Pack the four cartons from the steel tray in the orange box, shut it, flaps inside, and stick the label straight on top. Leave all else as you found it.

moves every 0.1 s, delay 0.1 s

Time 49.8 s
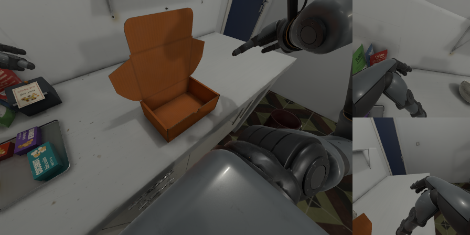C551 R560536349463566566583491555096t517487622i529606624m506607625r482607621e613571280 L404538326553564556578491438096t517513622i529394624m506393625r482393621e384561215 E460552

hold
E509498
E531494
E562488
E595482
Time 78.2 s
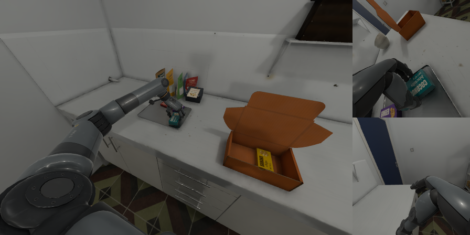C539 R634540229543566562586491450096t517487622i529606623m506607625r482607621e595575151 L501616394503599512405499531050t517487624i527420624m506421624r487459562e430570326 E524540

L500467500e499488502
L500483499r500499497e500495501
Le500497501
hold
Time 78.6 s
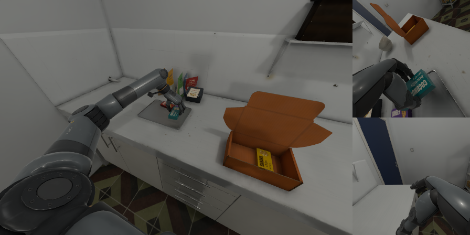C539 R634540229543566562586491450096t517487622i529606623m506607625r482607621e595576151 L501608394503599512405499531050t517487624i527420624m506421624r487459558e429567326 E524540

Lr500499498
L505496488
L515490466500501500500
L521486450500502500500
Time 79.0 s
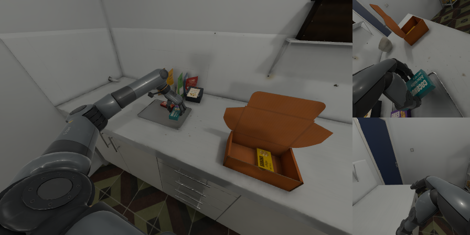C539 R634540229543566562586491450096t517487622i529606623m506607625r482607621e595575151 L504606387503599512405499532050t517487624i527420624m506421624r486458556e426566324 E524540

L522485445500502500500
L522485446500502500500
L522486446499502500500
L523486447499502500500
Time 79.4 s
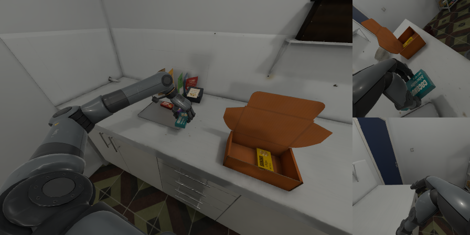C539 R634540229543566562586491450096t517487622i529606623m506607625r482607621e595575151 L514600364503599512406499535050t517487624i527420624m506421624r486458556e418565321 E524540

L524486448499502499500
L528487452500502499500e504497503
L533490459500502500500e514498509
L540494468499502500500
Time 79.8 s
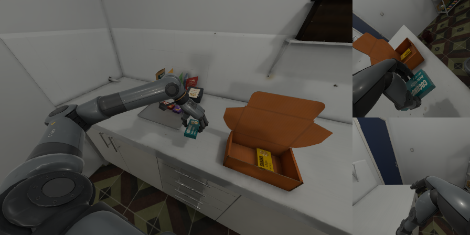C539 R634540229543566562586491450096t517487622i529606623m506607625r482607621e595575151 L526594343504599512407499537050t517487624i527420624m506421624r486458556e420563323 E524540

L547496476499502500500
L553499483500502500500
L557501488500502499500
L559502490
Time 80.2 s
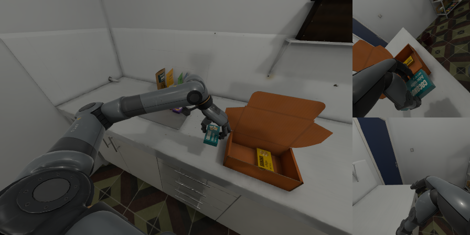C539 R634540229543566562586491450096t517487622i529606623m506607625r482607621e595575151 L548594335504599511408499540050t517487624i527420624m506421624r486458556e440566330 E524540

L560501491500501500500
L558502492500502500500
L555504493e551497499
L545510494501501499500e540499496
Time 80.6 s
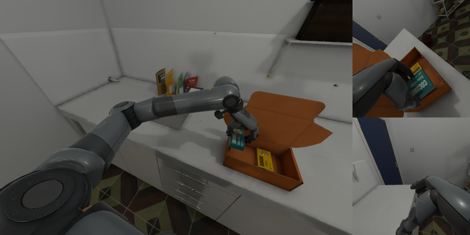C539 R634540229543566562586491450096t517487622i529606623m506607625r482607621e595575151 L573595331504599510409499542050t517487624i527420624m506421624r486458556e464566332 E524540

L531519496e527504495
L518529499e513511495
L507537502e503516496
L501540502
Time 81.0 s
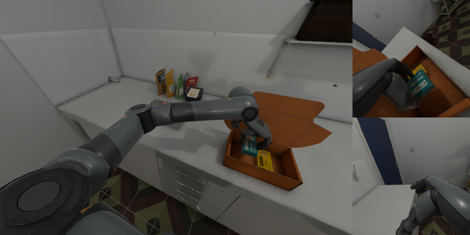C539 R634540229543566562586491450096t517487622i529606623m506607625r482607621e595576151 L583607330504599511409499542050t517487624i527420624m506421624r486458556e472570330 E524540

L499537501
L499530500
L499521500
L499512500
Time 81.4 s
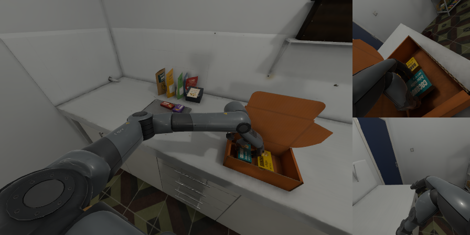C539 R634540229543566562586491450096t517487622i529606623m506607625r482607621e595575151 L583620330505599511409499543050t517487624i527420624m506421624r486458556e471576328 E524540

hold
L500500500
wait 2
L500498500t501495500i500502500m500503500
L500497500t500499500i500500501m500501500
L500496500t500501500i500499500m500499500
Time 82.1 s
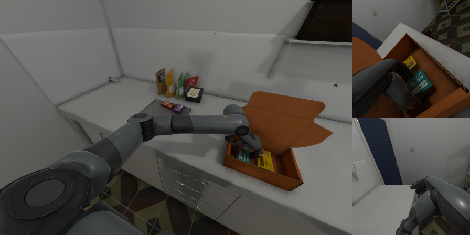C539 R634540229543566562586491450096t517487622i529606623m506607625r482607621e595575151 L583620330505599511409499542051t517488624i527420624m506421625r486458556e471576328 E524540

L500494500t500502500i500499500m500498500
L500486500t500502500i500498500m500498500
L500476500t500502500i500497500m500497500
L499464500t500507500i501492500m500491500r500501504
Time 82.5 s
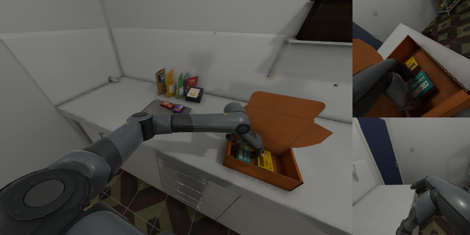C539 R634540229543566562586491450096t517487622i529606623m506607625r482607621e595575151 L583616330505599511409500542055t517490624i527418625m506418625r486458556e472574329 E524540

L498455500t500512500i501487500m500486500r500502506
L491457502500498500500t500514500i501487500m500485500r500502507
L480464505500495500500i501490500r500501506e482482507
L464478509500492500500r500500504
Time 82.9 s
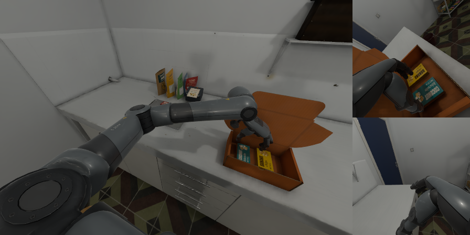C539 R634540229543566562586491450096t517487622i529606623m506607625r482607621e594575151 L580598331505599512408500540083t516503624i528404625m506403625r487460563e468566331 E524540

L451489513500489500500
L444496516499487500500r500500501
L443498517499486500500r500500501
L445500519500485501500
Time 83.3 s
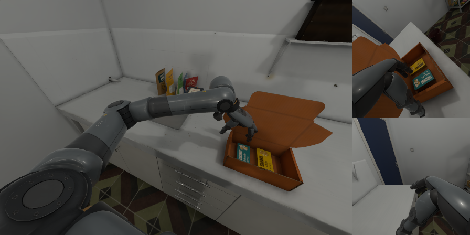C539 R634540229543566562586491450096t517487622i529606623m506607625r482607621e595576151 L559594336503599512403500524089t516506624i528401625m506401625r487460566e445566331 E524540

L449500522500484501500
L455501529500483500500
L461504536499482500500
L469506545499481501500
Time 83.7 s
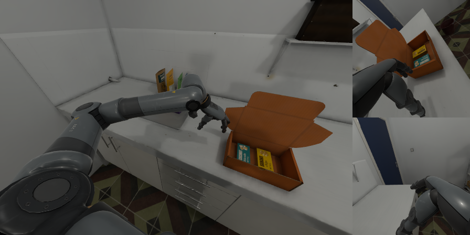C539 R634540229543566562586491450096t517487622i529606623m506607625r482607621e595576151 L538594347500599513400501500089t516506624i528401625m506401625r487460567e426564326 E524540

L476507551500480501500
L480508554500479500500e495497498
L481509556501478500500
L481508557501478501500
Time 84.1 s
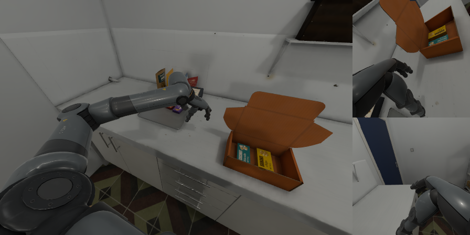C539 R634540229543566562586491450096t517487622i529606623m506607625r482607621e595576151 L527597370496599511405500469089t516506624i528401625m506401625r487460567e424564324 E524540

L481508556501478500500
L481508556501478500500
L482508557501478500500
L482508557501478500500
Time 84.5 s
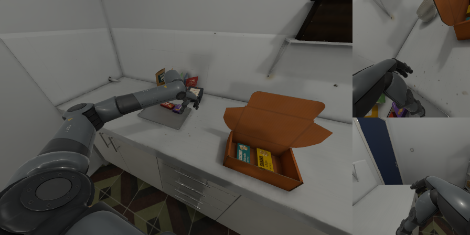C539 R634540229543566562586491450096t517487622i529606623m506607625r482607621e595575151 L519600394493599509420500440089t516506624i528401625m506401625r487460567e430565327 E524540

L482509556501478500500
L482509556501478500500
L484507552501480500500
L490504532501487501500
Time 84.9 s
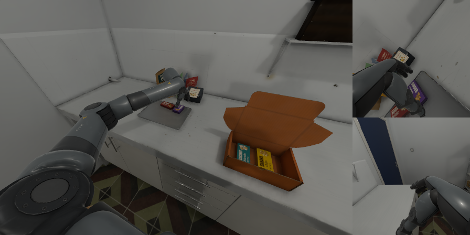C539 R634540229543566562586491450096t517487622i529606623m506607625r482607621e595575151 L510604419490599506444500417089t516506624i528401625m506401625r487460567e442566331 E524540

L498501511
hold
hold
hold
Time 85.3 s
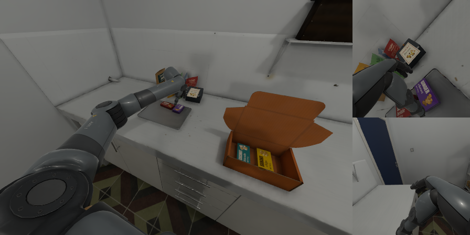C539 R634540229543566562586491450096t517487622i529606623m506607625r482607621e595575151 L509605424489599506451500413089t516506624i528401625m506401625r487460567e445566331 E524540

hold
L501501501
hold
hold
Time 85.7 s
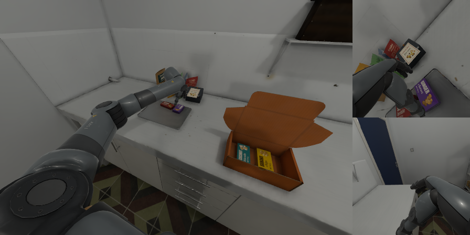C539 R634540229543566562586491450096t517487622i529606623m506607625r482607621e595575151 L509605424489599506450500413089t516506624i528401625m506401625r487460567e445566331 E524540

L500500500
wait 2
L499508500t500506499i501494499m500493500
L498515500t500507498i501493499m500492500
L497519501
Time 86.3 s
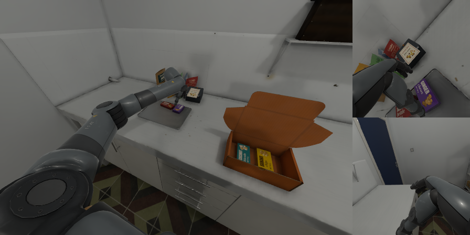C539 R634540229543566562586491450096t517487622i529606623m506607625r482607621e595575151 L509607424489599506450500413095t516508623i529397624m506397625r487460567e445567331 E524540

L497518502e498504498
L498518501
L499517501
L500518500
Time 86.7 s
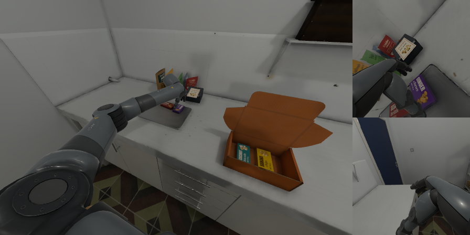C539 R634540229543566562586491450096t517487622i529606623m506607625r482607621e595576151 L508615425489599506450500413096t516513622i529394623m506393625r487460567e445570330 E524540

L500517500
L500511499
hold
hold
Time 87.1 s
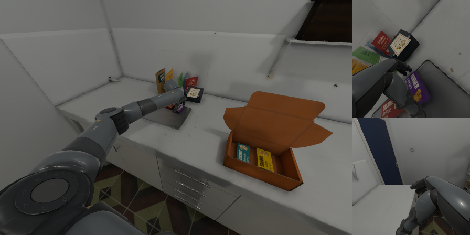C539 R634540229543566562586491450096t517487622i529606623m506607625r482607621e595576151 L508621425489599506450500413096t516513622i529394623m506393625r487460567e445572330 E524540

hold
L500500500
hold
L499500500
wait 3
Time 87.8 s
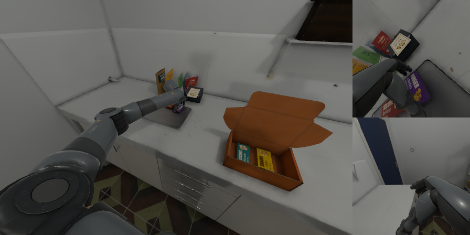C539 R634540229543566562586491450096t517487622i529606623m506607625r482607621e595576151 L508621425489599506450500413096t516513622i529394623m506393625r487460567e445572330 E524540

Lt500496502i499510502m500505500
hold
Lt500495502i499508501
Lt500494501i500504500m500504500
Li500504500m500504500
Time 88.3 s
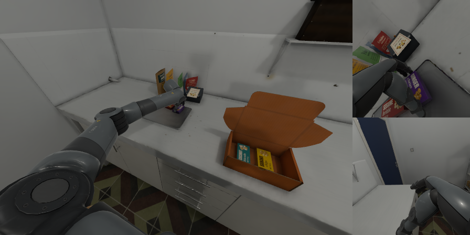C539 R634540229543566562586491450096t517487622i529606623m506607625r482607621e595576151 L508621425489599506450500413091t517508623i528404625m506398625r487460567e445572330 E524540

Li500504500m500504500
Li500504500m500504500
Lt500503500i500499500m500504500
Lm500504500
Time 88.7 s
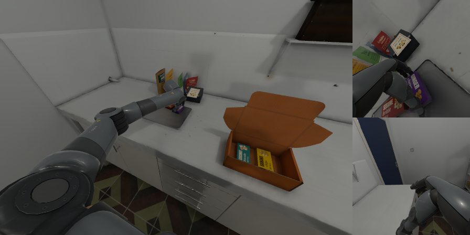C539 R634540229543566562586491450096t517487622i529606623m506607625r482607621e595576151 L508621425489599506450500413084t516506624i528407625m506403625r487460567e445572330 E524540

Lm500505500
Lm500505500
Lm500505500
Lm500505500
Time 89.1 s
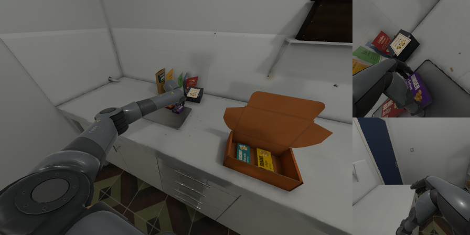C539 R634540229543566562586491450096t517487622i529606623m506607625r482607621e595576151 L508621425489599506450500413085t516509623i528405625m506408625r487460567e445572330 E524540

Lt500496501m500501500
Lt500491502i500503500m500501499r500500499
Lt500486503i500505501m500503500r500500497
Lm500505500
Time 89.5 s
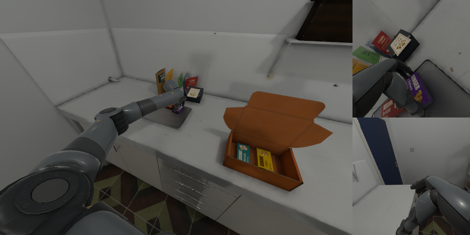C539 R634540229543566562586491450096t517487622i529606623m506607625r482607621e595576151 L508621425489599506450500413081t516506624i528407625m506408625r487460565e445572330 E524540

Li500504501m500508500r500500497
Lt501491501i500504500r500500497
Lr500500497
L500500500r500500497
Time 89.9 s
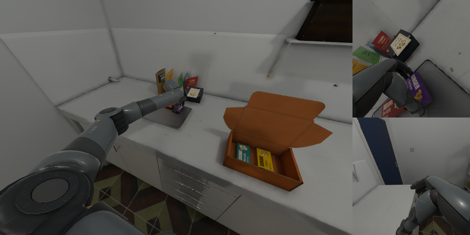C539 R634540229543566562586491450096t517487622i529606623m506607625r482607621e595576151 L508621425489599506450500413080t517505624i528408625m506409625r487460562e445572330 E524540

L500496500
L500489500t500490502r500499497
L500478500
L500467499
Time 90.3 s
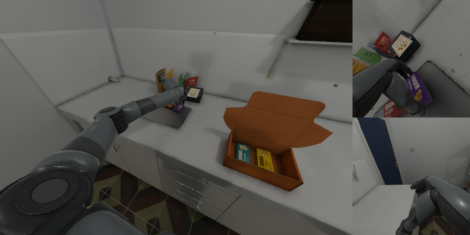C539 R634540229543566562586491450096t517487622i529606623m506607625r482607621e595576151 L508616425489599506450500413080t517505624i528408625m506409625r487459558e445570330 E524540

L500469499r500499498
L500484500
L500497500
L500501500
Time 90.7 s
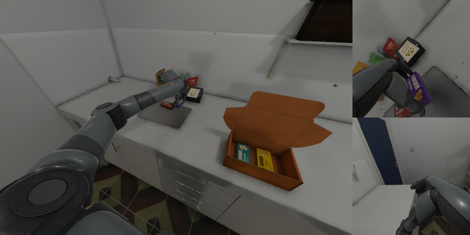C539 R634540229543566562586491450096t517487622i529606623m506607625r482607621e595576151 L508608425489599506450500413080t517505624i528408625m506409625r486458556e444567331 E524540

hold
L504497487500505500500t499491501r500499500
L513493464500512500500e474499494
L518490447500517500500e467497492
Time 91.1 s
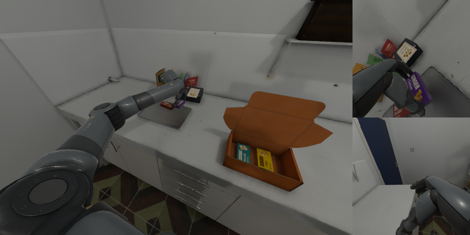C539 R634540229543566562586491450096t517487622i529606623m506607625r482607621e595575151 L510607418489599507443500418080t516505624i528409625m506409625r486457556e439567329 E524540

L519489442500519500500
L520489442499520500500
L521490442499519500500
L521490442499519500500
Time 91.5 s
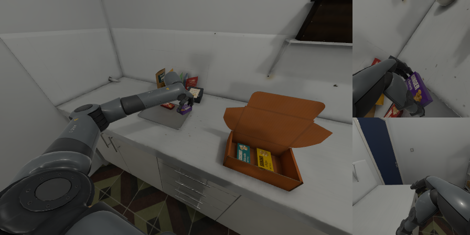C539 R634540229543566562586491450096t517487622i529606623m506607625r482607621e595576151 L519603393492599511422500437080t516505624i528409625m506409625r486457556e428566326 E524540

L521489442499519500500
L521489442499520500500
L520490442499520500500
L522490443499519500500e498495500
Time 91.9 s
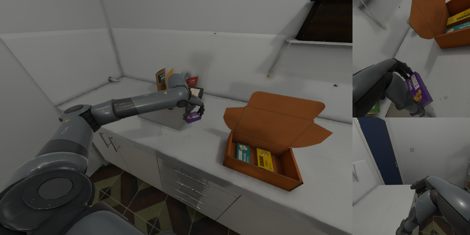C539 R634540229543566562586491450096t517487622i529606623m506607625r482607621e595576151 L528598368495599513408500462080t516505624i528409625m506409625r486457556e424565324 E524540

L523490445499519500500
L527491449499518500500
L534493454499517500500
L541496462499517500500
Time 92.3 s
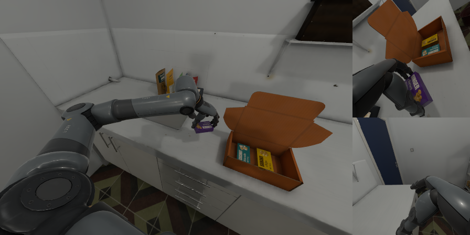C539 R634540229543566562586491450096t517487622i529606623m506607625r482607621e595576151 L540594346498599513401500488080t516505624i528409625m506409625r486457556e430565327 E524540

L548498470499516500500
L553500475499514500500
L556501478500513500500
L558501479500514500500
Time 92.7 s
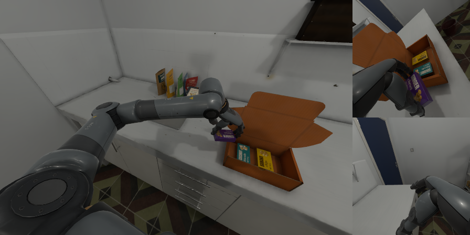C539 R634540229543566562586491450096t517487622i529606623m506607625r482607621e595576151 L562594334500599512401499510080t516505624i528409625m506409625r486457556e451567332 E524540

L558501480500514499500
L558501481500513499500e557494495
L558501481500513499500e558492490
L555503482500512499500e554492486
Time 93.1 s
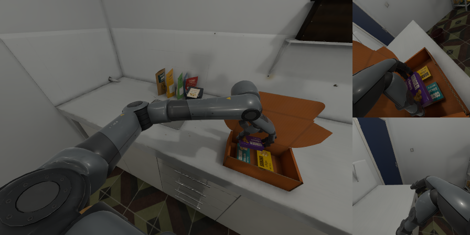C539 R634541229543566562586491450096t517487622i529606623m506607625r482607621e595576151 L588595325503599511405499530080t516505624i528409625m506409625r486457556e476565330 E524540

L549508483500511499500
L537515488501508499500
L522526494501505499500
L510533499500502499500
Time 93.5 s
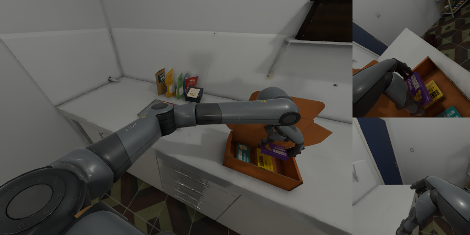C539 R634540229543566562586491450096t517487622i529606623m506607625r482607621e594575151 L604602320504599512410499543080t516505624i528409625m506409625r486457556e493564323 E524540

L502536501t501491502
L499531501
L500522500
L500512500
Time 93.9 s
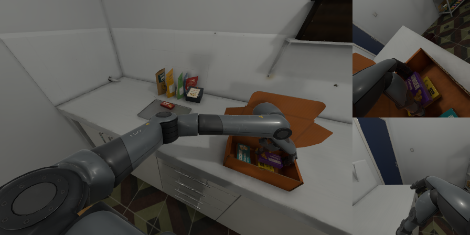C539 R634540229543566562586491450096t517487622i529606623m506607625r482607621e595575151 L605614320505599511410500543080t517506624i528409625m506409625r486457556e493571321 E524540

hold
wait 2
L500500500t500495501i500501500m500503500
L500498500t500499500i500499500m500501500
L500496500t500501500m500499500
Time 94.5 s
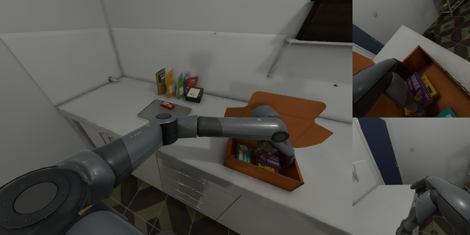C539 R634540229543566562586491450096t517487622i529606623m506607625r482607621e595575151 L605615320505599511410500543081t516506624i528408625m506409625r486457556e493571321 E524540

L500493500t500501500i500498500m500498500
L500484500t500502500i500498500m500497500
L499474500t500503499i500495500m500495500r500500501
L497464501t500504499i501492500m500490500r500501505e499481505
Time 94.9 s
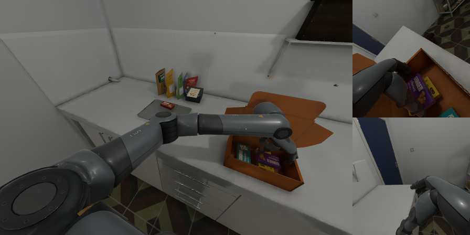C539 R634540229543566562586491450096t517487622i529606623m506607625r482607621e595575151 L605609320505599511410500543087t516509623i528405625m506406625r486457556e493569322 E524540

L492459504500499500500t500501500r500503506
L477468510500495500500t500499500r500502507
L461481517500492500500i500499500r500501505
L449492523500490500500r500500504
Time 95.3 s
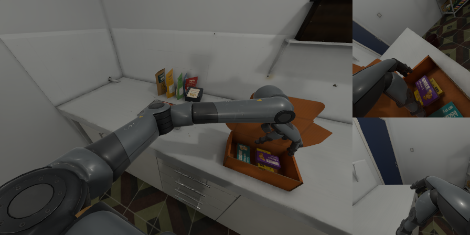C539 R634541229543566562586491450096t517487622i529606623m506607625r482607621e594576151 L595596324504599512407500537095t516510623i529398625m506398625r487459564e483564328 E524540

L444496525500489500500
L443499525499489501500e443502511
L444499525499489501500
L444499525500489501500
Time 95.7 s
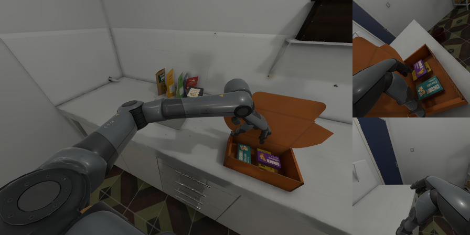C539 R634540229543566562586491450096t517487622i529606623m506607625r482607621e595576151 L571594334503599512402500521095t516509623i529399625m506398625r487459566e460565332 E524540

L443499526500488500500
L444500528500488500500
L446500530499488501500
L451501534499487501500
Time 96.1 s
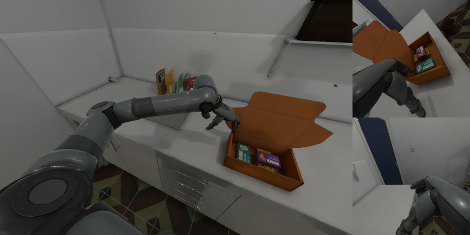C539 R634540229543566562586491450096t517487622i529606623m506607625r482607621e595576151 L547594346501599513400500503095t516509623i529399625m506398625r487459566e437565329 E524540

L456503539500486501500
L461505545500485501500
L465506549500484500500e481495492
L468507551500483500500e486494494
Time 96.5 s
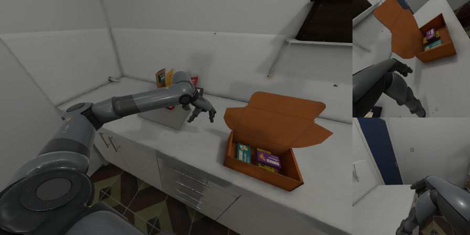C539 R634540229543566562586491450096t517487622i529606623m506607625r482607621e595576151 L530596365498599512402500481095t516509623i529399625m506398625r487459566e424564325 E524540

L468508552500483500500
L469507553501483500500
L469507553501483501500
L468507552500483501500
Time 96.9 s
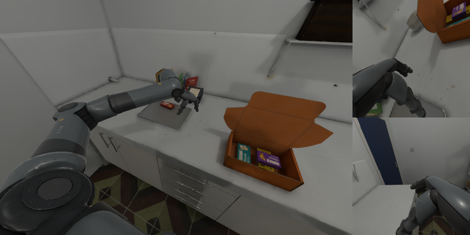C539 R634540229543566562586491450096t517487622i529606623m506607625r482607621e595576151 L516599388495599511410500456095t516509623i529399625m506398625r487459566e423563324 E524540

L468507552501484500500
L469507552501484500500
L469507553501483500500
L470506553501483500500
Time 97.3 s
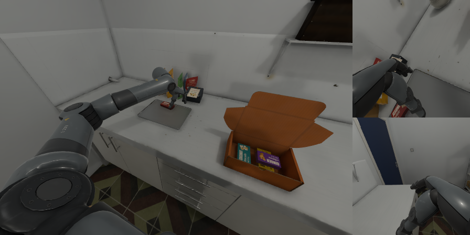C539 R634540229543566562586491450096t517487622i529606623m506607625r482607621e595576151 L502602411492599509424500435095t516509623i529399625m506398625r487459566e427564326 E524540

L469507552501483500500
L469507552501483500500
L472507549501485500500
L484504530501491501500
